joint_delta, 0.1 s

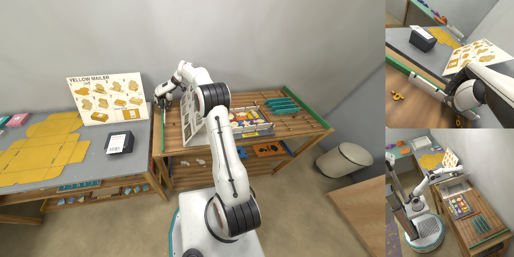R joints -6 46 62 20 85 -122, 728 227 63, 1 10 -99, 3 99 10, 0, tips 21 56 176, 33 76 178, 7 77 178, -14 58 85, -30 57 77. Torso joints 389. Base. Camera 19 144 652, 63 -11 -77, -16 -99 0

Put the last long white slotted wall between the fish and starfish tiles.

Rt505535484i497482492m500484491r499501497l500501497
